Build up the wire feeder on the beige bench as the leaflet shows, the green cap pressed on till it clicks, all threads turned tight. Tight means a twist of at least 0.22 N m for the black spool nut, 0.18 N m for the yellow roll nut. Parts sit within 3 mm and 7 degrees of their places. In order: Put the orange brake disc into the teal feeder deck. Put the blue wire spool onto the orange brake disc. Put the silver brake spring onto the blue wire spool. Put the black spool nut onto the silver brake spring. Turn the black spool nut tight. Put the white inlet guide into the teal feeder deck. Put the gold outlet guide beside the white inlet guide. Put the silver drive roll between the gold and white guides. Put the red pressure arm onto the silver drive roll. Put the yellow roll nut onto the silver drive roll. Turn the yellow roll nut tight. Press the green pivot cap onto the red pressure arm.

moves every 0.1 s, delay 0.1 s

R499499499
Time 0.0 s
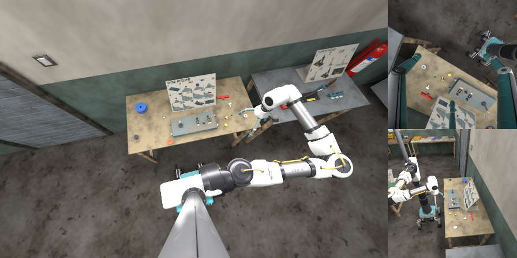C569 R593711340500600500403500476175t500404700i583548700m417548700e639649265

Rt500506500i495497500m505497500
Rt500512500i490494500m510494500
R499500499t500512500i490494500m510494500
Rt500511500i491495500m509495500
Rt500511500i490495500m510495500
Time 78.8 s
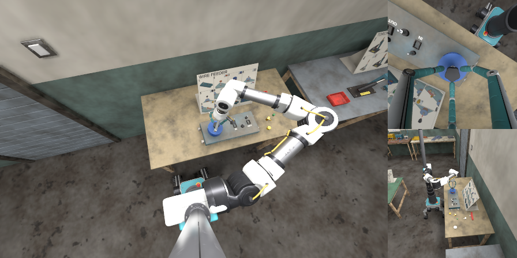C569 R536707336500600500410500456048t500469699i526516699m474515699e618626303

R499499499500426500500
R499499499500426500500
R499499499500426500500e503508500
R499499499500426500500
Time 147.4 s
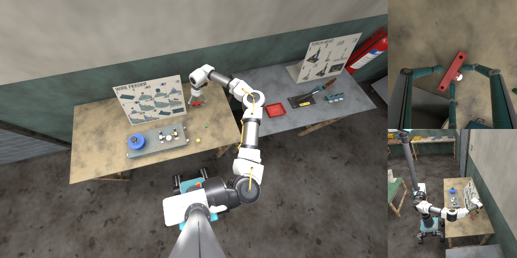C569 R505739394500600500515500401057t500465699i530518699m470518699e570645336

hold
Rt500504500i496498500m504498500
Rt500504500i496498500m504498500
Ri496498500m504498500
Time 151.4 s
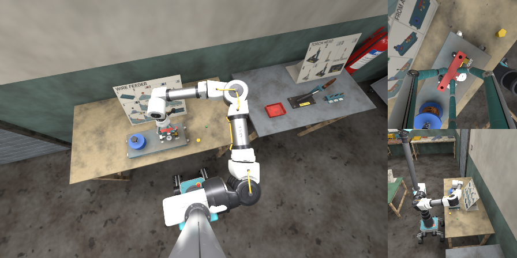C569 R457717329501600500523500403027t500480698i517510699m483510699e543626336

hold
R500499499
hold
hold
R499500500
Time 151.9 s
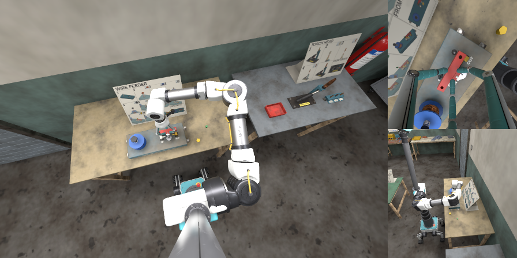C569 R456717329500600500523500403027t500480698i517510699m483510699e543626335

R498500501
R498501503499500500500
R498502504
R498502505
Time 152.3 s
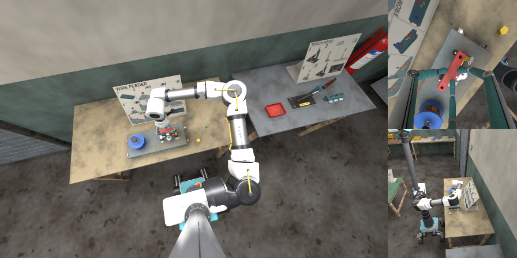C569 R456717330500600499524499403027t500480698i517510699m483510699e543627336

R498502505499500500500
R497502505
R497503504
R498504503
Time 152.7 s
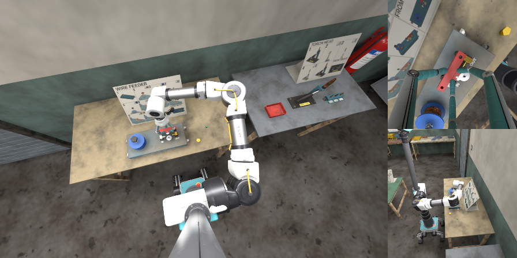C569 R455718332500600498524498403027t500480698i517510699m483510699e542628336

R498505501
R499506500
R499506499
R500506499
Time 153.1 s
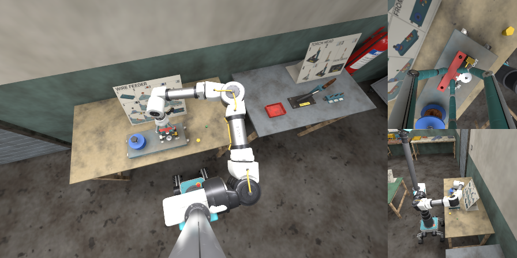C569 R455721332500600498524498403026t500480698i517510699m484510699e542630336

R499506499
R499507499
R499506499
R499505499
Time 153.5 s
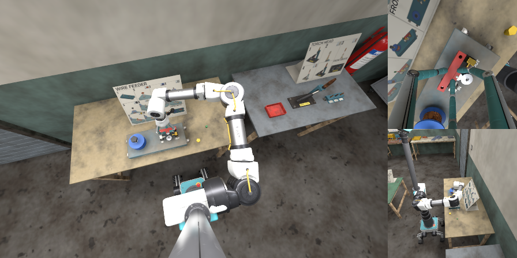C569 R455723332500600498524498403026t500480698i517510699m484510699e542631337

R499506499
R499506499i479490492m519490493
R499506499
R499505499
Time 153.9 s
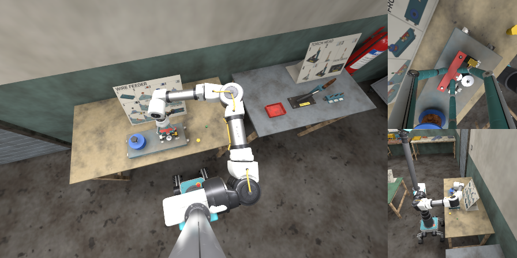C569 R455726332500600498524498403027t500480698i517510699m483510699e541632337

hold
R500502498
hold
hold
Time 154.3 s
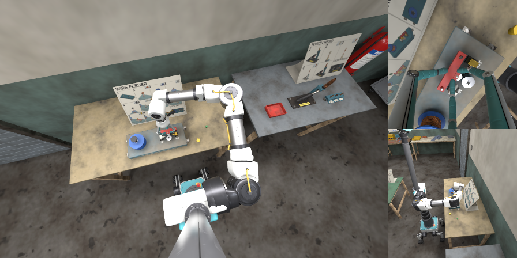C569 R455727332500600498524498403027t500480698i517510699m483510699e541633337

R499499499
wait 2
Rt500506498i489494496m510495497
Rt500499500i500499500m500499500
Ri501500500m499500500
Rt500499500i501501500m499501500
Rt500498500i501501500m498501500
R500500499t500497500i502501500m498501500
Rt500495501i506503500m494502500
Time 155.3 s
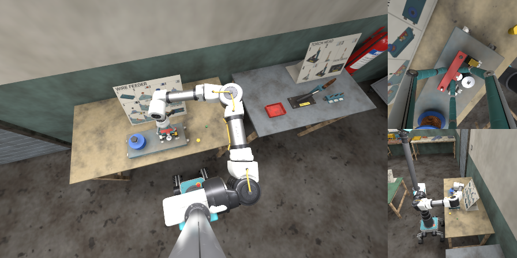C569 R455727332500600498524498403033t500477698i520512700m481512699e541633337

Rm495502500
Ri503501500
Rt500499500
R499494499t500499500e498496499
R499487499
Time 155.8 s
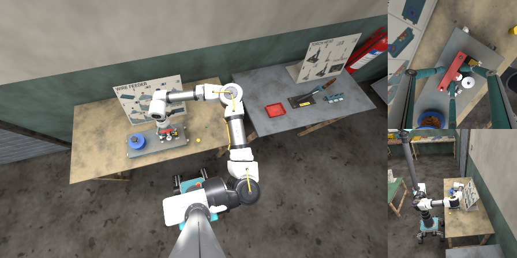C569 R455727332500600498524498403043t500473699i525514700m476514699e541633337

R500475498500496500500
R502465498500488500500
R511466496500474500500
R526476492500459500500
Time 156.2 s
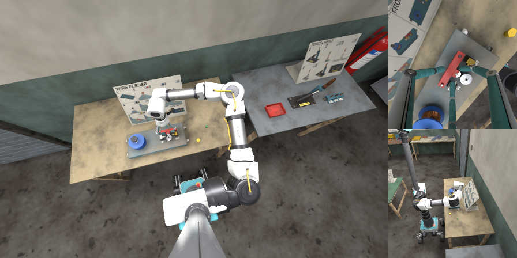C569 R456719332500600499531499405043t500472699i525514700m476514699e543628336

R542492488500447499500
R551504487500441500500e549509501
R555513486500438500500e553512499
R555516485500438500500
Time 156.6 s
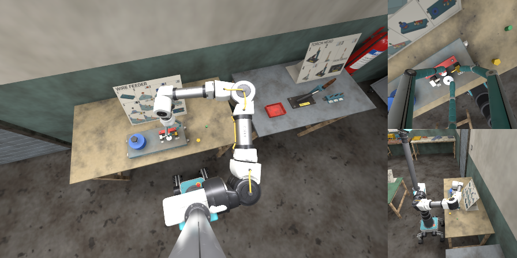C569 R470716329501600499580499440043t500472699i525514700m476514699e559629336

R556516485500438500500
R556517485500438500500
R556517486500438500500e556517487
R555517486500438500500e558514483
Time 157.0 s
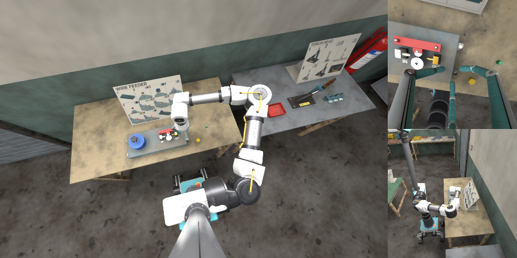C569 R488722325500600500600500508044t500472699i525514700m476514699e577635334

R550515486500445500500
R543512488500458500500
R530508491500473499500
R516504495
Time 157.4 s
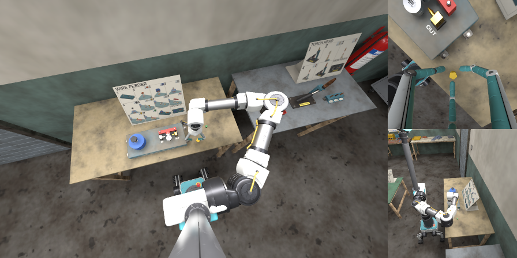C569 R505727321499600501578500563043t500472699i525514700m476514699e593639327

hold
hold
hold
R498509497
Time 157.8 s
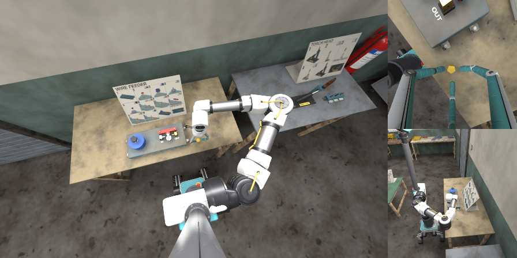C569 R507728320500600501573500569043t500472699i525514700m476514699e594639327

R497519497
R498521497
R499517498
R499511498
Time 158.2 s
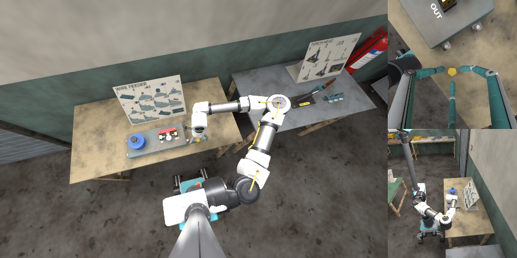C569 R507734319500600500573499569043t500472699i525514700m476514699e592642328

R499509499
R499507499
R499505499
hold
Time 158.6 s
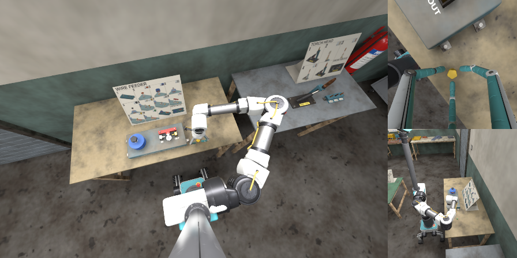C569 R507737319500600500573499569043t500472699i525514700m476514699e592644328

hold
hold
Rt500502500i497499500m502499500
Rt500505500i495498500m504497500
Ri495498500
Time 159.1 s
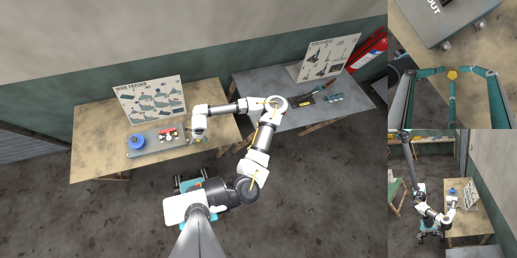C569 R507738319500600500573500569039t500475699i522513700m478513699e592644328

Rt500505500i496497500m504498500
Rt500504500i496497500m504498500
Rt500504500i496497500m504498500
Rt500504500i496497500m504498500
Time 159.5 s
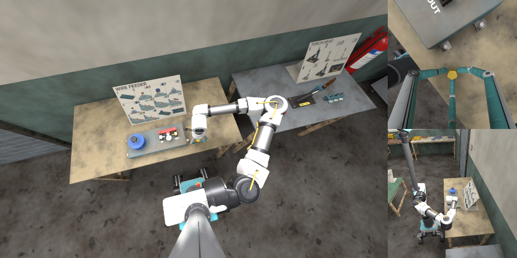C569 R507738319500600500573500569026t500481699i517510700m483510699e592644328

Rt500504500i496498500m504498500
Rt500499500i499500500m500499500
Rt500506498i491495497m508495497
Rt500514495i482490492m517490493
Rt500520493i476486489m524487490
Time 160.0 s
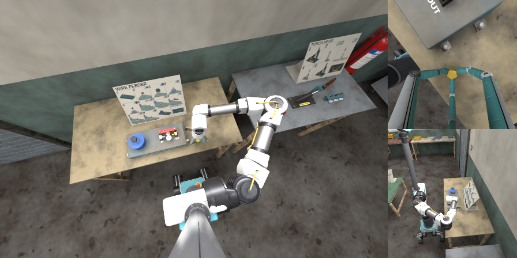C569 R507738319500600500573499569022t500482699i514508699m484509699e592644328

hold
R500497499m524486490
R500494499t500517494
R499491499
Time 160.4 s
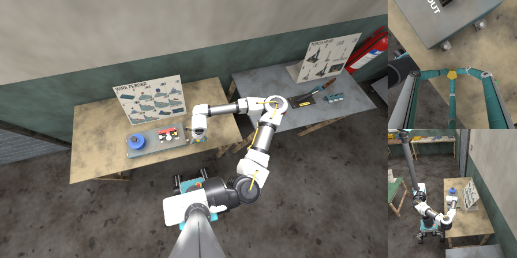C569 R507737319500600500573499569020t500484698i513508699m485509699e592644328

R499488499
R499481499
R499473499500499500500e507485495
R497467499500493500500
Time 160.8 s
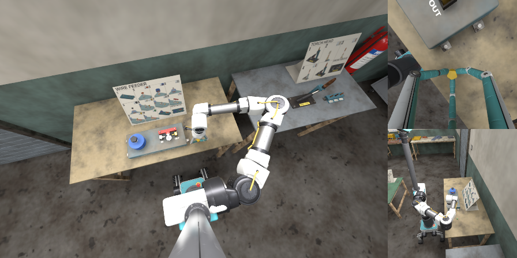C569 R507733319500600500573500569020t500484698i513508699m485509699e593641328

R493466499500485500500
R483470499499473500500
R472475499499462500500
R463483499500454499500
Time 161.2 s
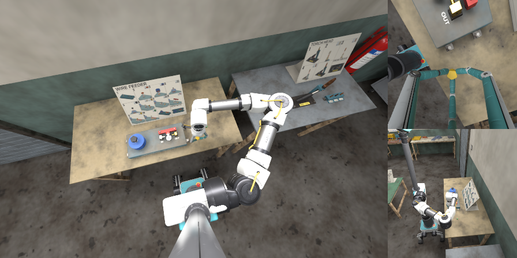C569 R504722319500600500557500582020t500484698i513508699m485509699e589636329

R457489499500451500500e460497516
R455493499500451500500e458498515
R455494500500451500500e458499513
R455494500500450500500e457500511
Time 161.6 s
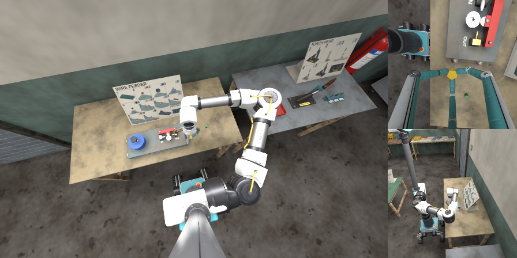C569 R490718319500600500504500600020t500484698i513508699m485509699e574635334

R455494499500450501500
R455494499500450501500
R455495499500451501500
R455494499501450501500
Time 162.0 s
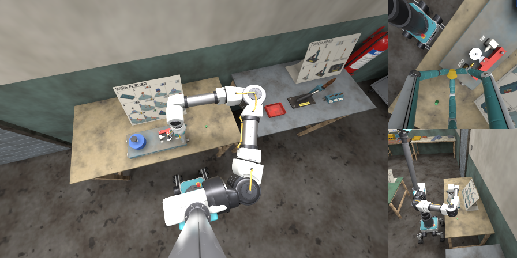C569 R475717320500600499448501585020t500484698i513508699m485509699e559636338

R456495499501452500500i478486490m523485489
R461495499501461500500
R469496499500473500500
R481497499500485500500e485500500
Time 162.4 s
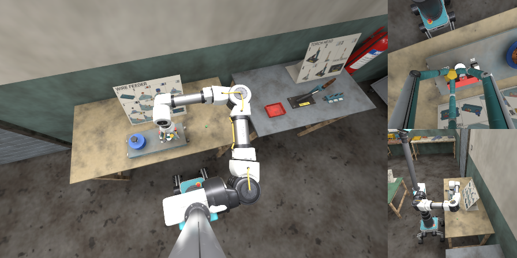C569 R461716320501600500412500548020t500484698i513508699m485509699e546638338

R491498499500493501500e496499500
hold
hold
hold
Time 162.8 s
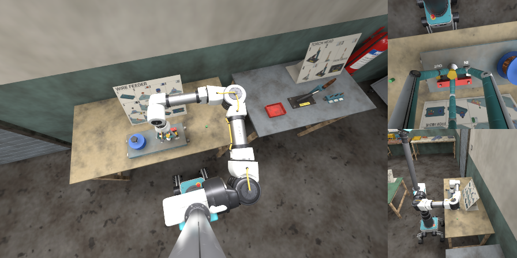C569 R458715320500600500408500540020t500484698i513508699m485509699e545637338

hold
R500500499500498500500
R500501499500494500500
R499502499500489500500
R499503499501485500500
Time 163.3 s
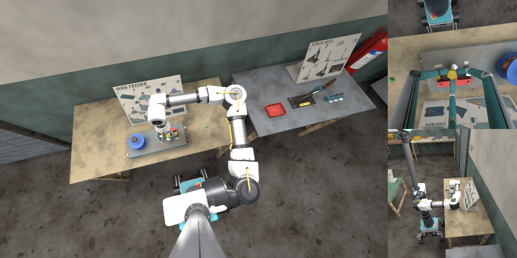C569 R458715320500600500407500536020t500484698i513508699m485509699e545637338

R498504499501483499500
R499505498500484499500m522484490
R499506498500487500500
R499506499500492500500
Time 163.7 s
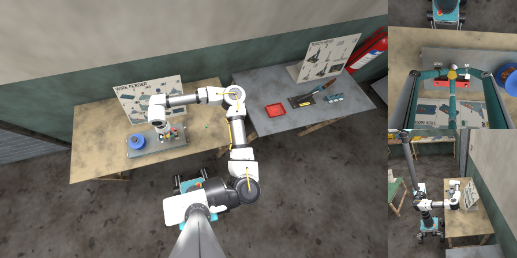C569 R458717320500600500402500518020t500484698i513508699m485509699e545639338

R500505499500495500500
R499505499
R499505499
R499504499
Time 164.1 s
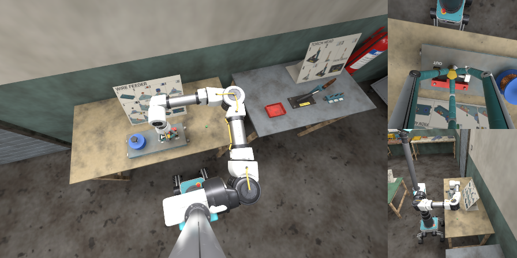C569 R458719320500600500401500512020t500484698i513508699m485509699e544640339

R499503499
hold
hold
hold
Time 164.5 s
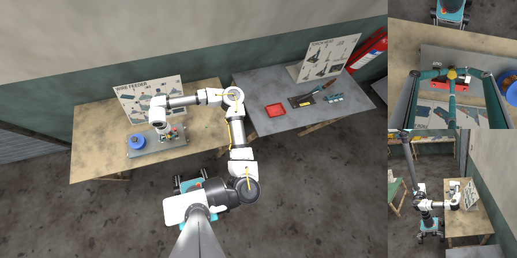C569 R458720320500600500401500512020t500483698i513507699m485508699e544641339

hold
R500499499500523500500t500520493i475485489m526483488
R499499499500547500500t500522492i473483487m529482486e500494499
R499499499500564500500t500523492i472483487m529481486
R499499499501569500500
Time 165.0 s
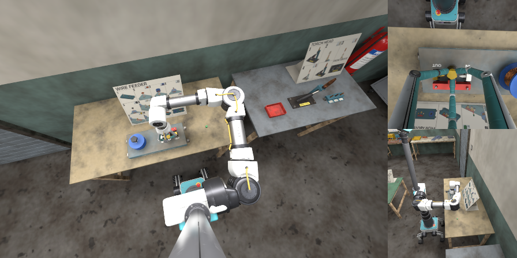C569 R458720320500600500409500542020t500484698i514507699m486509698e544639338

R499499499500571500500i471484487m528480486
R500499499500571500500
R500499499500571500500e501493499
R500499499500571500500
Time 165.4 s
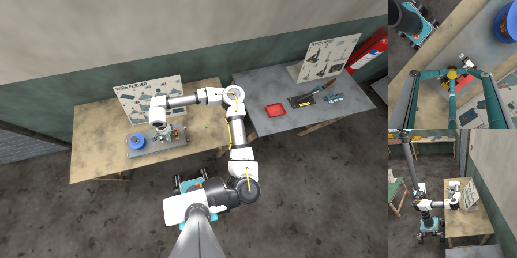C569 R458720320500600500470500595019t500484698i513507699m485509698e544637338

R500499499500571500500
R500500499500572500500e500490498
R500499499500571500500
R500499499500571500500
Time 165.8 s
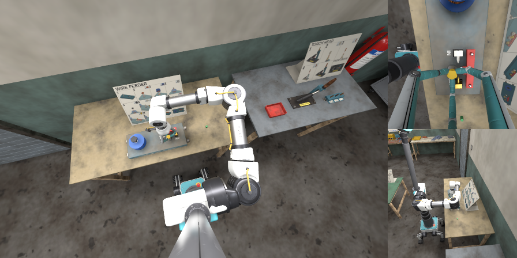C569 R458720320500600500550500586019t500484698i513507699m485509698e544633337

R500499498500571500500
R500499498500572500500
R500499498500571500500e499488497
R500499498500571500500
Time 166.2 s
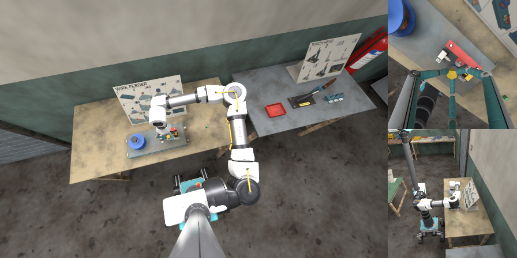C569 R458720320500600500598500521019t500484698i514507699m486509698e544630336

R500499498500571500500
R500499498500571500500i471485487m527479486
R499499498500571500500
R499499498500571500500
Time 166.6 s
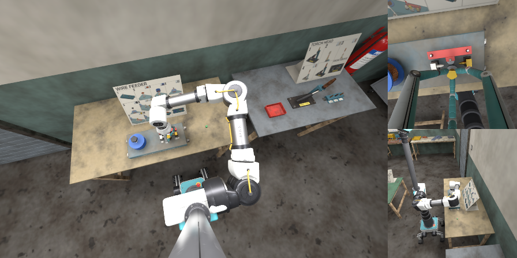C569 R458721320500600500581500442019t500483698i513507699m485508698e543626336

R499499498500572500500e497485495
R499499498500572500500
R499499498500571500500
R499499498500571500500
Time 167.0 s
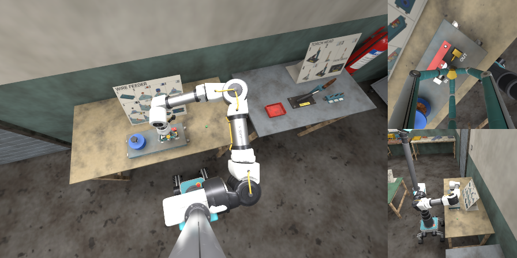C569 R458720320500600500511500401019t500483698i513507699m485508698e542621334

R499499498500571500500
R499499499500571500500e494484493
R498499499500571500500
R499499499500569500500
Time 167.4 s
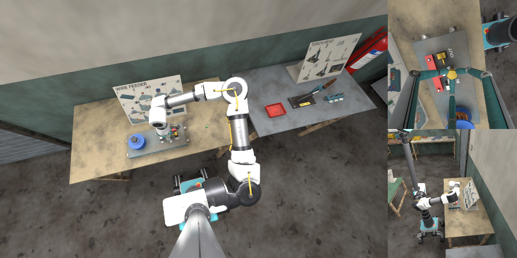C569 R458720320500600500434500425019t500483698i513507699m485508698e540615331

R499500499500556500500
R499499499500540500500
R499499499500523500500
hold
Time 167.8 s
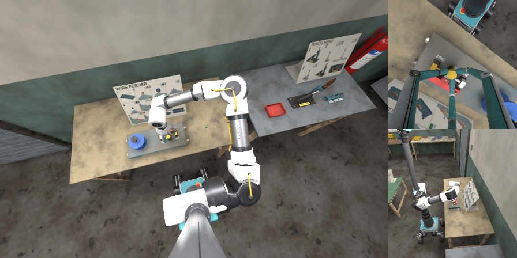C569 R458721320500600500403500477019t500483698i513507699m485508698e538611330

hold
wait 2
Rt500512496i486492494m515489494
R499499499500499500500t500499500i500500501m500500501
Ri501500500m499500500
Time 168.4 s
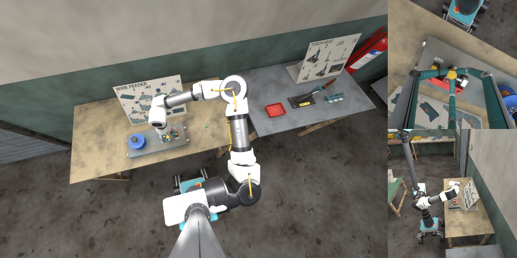C569 R458721320500600500401500483020t500483698i513508699m485508699e539611330

R500500499500495500500t500499500i501501500m499501500
R500500499500476500500t500499500i501501499m499501499e503506503
R500500499500454500500t500498500i502501500m498501500
R499499499500437500500t500496500i503501500m497501500
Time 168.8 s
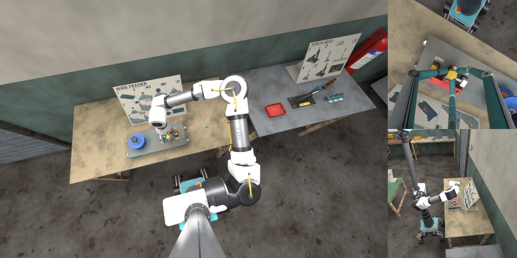C569 R458721320500600500405500468025t500480699i515509699m483510699e539613330

R499499499500430500500t500497500i502501500m498501500
R499499499500427500500t500499500i503502500
R500499499500427500500t500499500i503502500m499501500
R500499500501426500500e504517506
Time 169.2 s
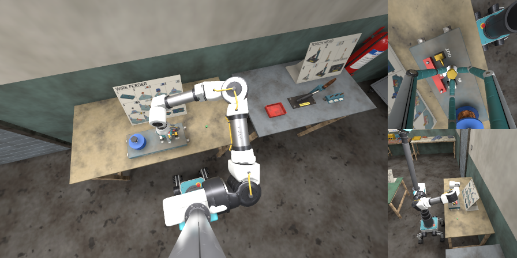C569 R458721320500600500458499409032t500477699i519511699m480511699e542620333

R499499500501427500500t500499501m499501501
R499499499501426500500
R499499499500427500500
R500499499500426500500e504516505
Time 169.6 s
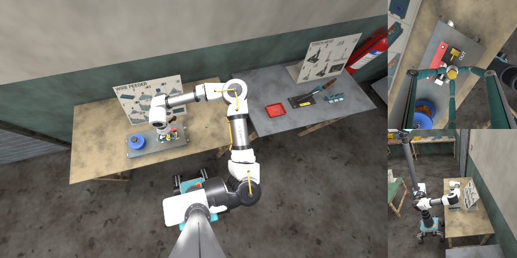C569 R458720320500600500531500405035t500476700i520512699m479512700e543623334

R500499499500427500500
R499499498500426500500
R499499498500426500500e503511503
R499499499500426500500
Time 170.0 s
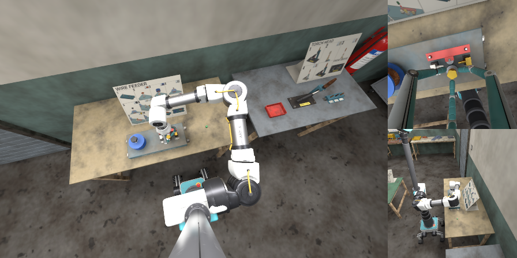C569 R458720320500600500596500472035t500476700i520512699m479512700e544629336

R500499499501427500500
R499500499501427500500
R499500499500426500500
R499499499500426500500e501510502
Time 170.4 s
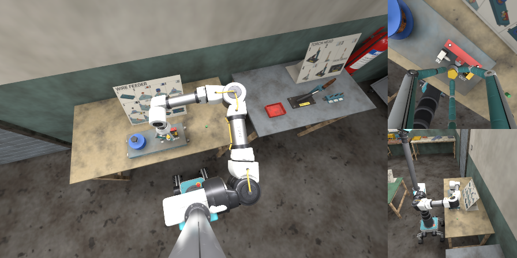C569 R458721320500600500584500555035t500476700i520512699m479512700e544633337

R499499499500426500500
R500499499500427500500
R500499499500427500500
R499499499500427500500
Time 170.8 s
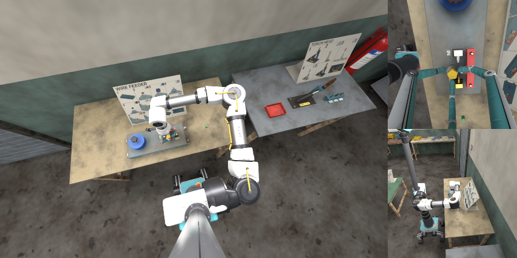C569 R458720320500600500512500599035t500476700i520512699m479512700e544636338

R499499498500426500500e500508501
R499499499500426500500
R499499499500426500500
R500499499500426500500
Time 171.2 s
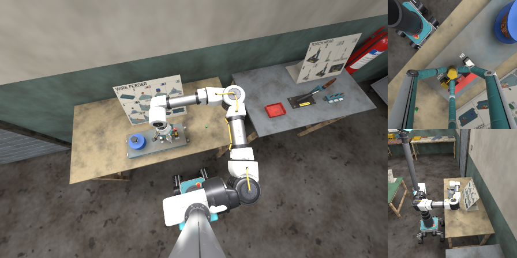C569 R458720320500600500433500574035t500476700i520512699m479512700e545639338

R500499499500430500500e502507501
R499499499501450500500
R499499498
hold
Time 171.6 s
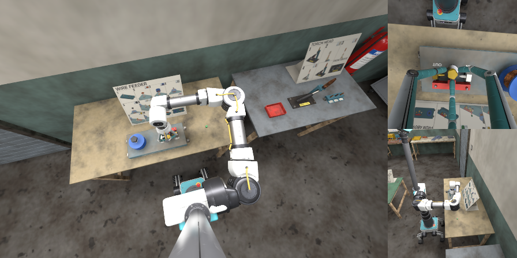C569 R458720320500600500401500511035t500476700i520512699m479512700e545641339

R499499499500498499500
hold
hold
hold
